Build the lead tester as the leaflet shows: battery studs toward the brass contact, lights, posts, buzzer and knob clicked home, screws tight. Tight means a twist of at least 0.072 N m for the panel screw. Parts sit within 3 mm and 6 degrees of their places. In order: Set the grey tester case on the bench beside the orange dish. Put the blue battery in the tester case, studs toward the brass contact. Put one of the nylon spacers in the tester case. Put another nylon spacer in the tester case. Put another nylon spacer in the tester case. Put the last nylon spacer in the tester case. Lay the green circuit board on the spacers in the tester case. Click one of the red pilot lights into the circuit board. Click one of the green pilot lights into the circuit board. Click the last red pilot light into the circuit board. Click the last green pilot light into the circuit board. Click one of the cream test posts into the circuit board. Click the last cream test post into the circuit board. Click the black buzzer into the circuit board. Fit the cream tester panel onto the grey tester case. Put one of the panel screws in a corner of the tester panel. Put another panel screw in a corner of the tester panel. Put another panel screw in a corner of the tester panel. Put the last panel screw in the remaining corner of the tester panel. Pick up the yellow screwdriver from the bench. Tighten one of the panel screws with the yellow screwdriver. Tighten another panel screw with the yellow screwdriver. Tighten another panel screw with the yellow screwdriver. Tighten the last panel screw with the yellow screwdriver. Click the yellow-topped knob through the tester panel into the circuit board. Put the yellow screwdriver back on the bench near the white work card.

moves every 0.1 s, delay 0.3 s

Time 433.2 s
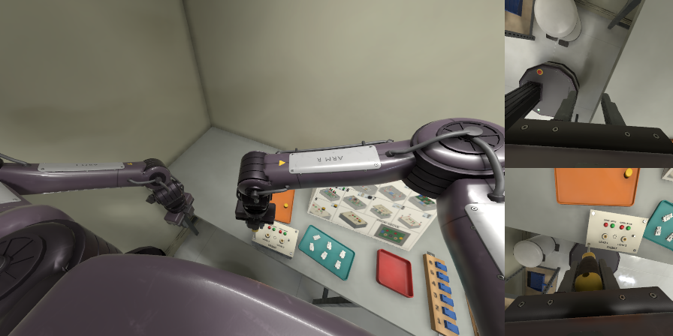C551 R503643303501600501597500474033e568545287 L435668317500600500523500597043e382557286 E520550

R501500499500556500500e496503501
R501500499500556500500e497498500
R501500498501551500500
R501500498501531499500
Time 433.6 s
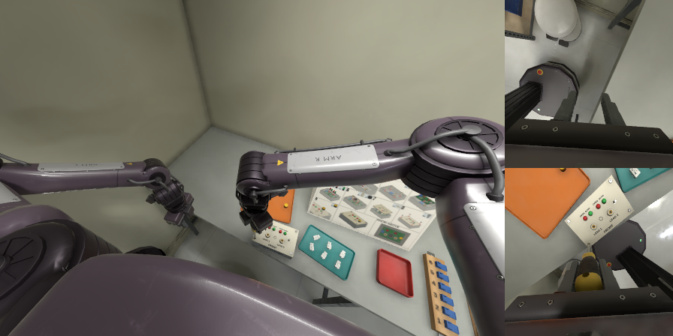C551 R503644303502600500544500410033e568545287 L435669317500600500523500597043e382557286 E520550

R501500499500511500500
R501500499500502500500
hold
R501499499
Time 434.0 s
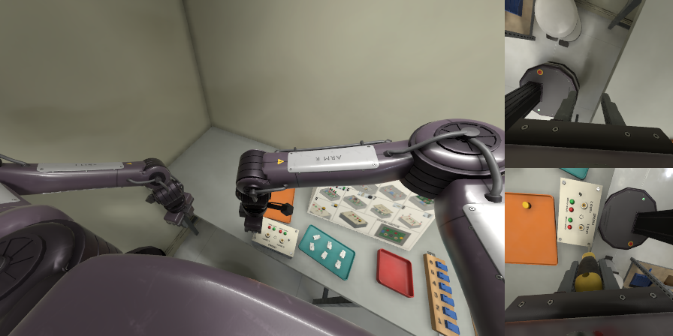C551 R503643303502600500486500401033e568546287 L435668317500600500523500597043e382557286 E520550

R501496499e495493500
R501494499500496500500e496486499
R501495498501476500500
R500497498501455500500
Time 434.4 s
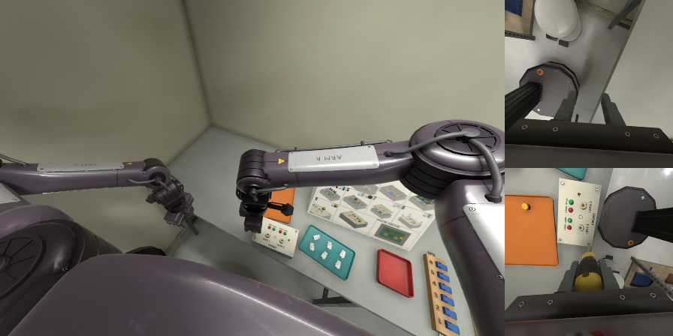C551 R503643303501600499485499401033e568546287 L435668317500600500523500597043e382557286 E520550

R500498498500446500500
R501499498500444500500e490480497
R500499499500445500500
R500499499500445500500
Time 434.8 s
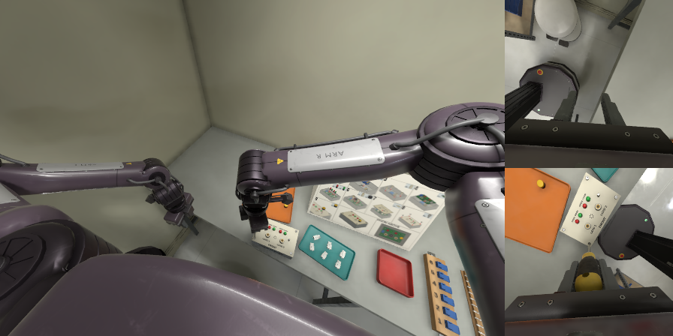C551 R503641303502600501531500405033e567540287 L435668317500600500523500597043e382557286 E520550

R501499499500445500500
R501499499501445500500
R501499498500445500500e488481494
R501499498500445500500e491485495
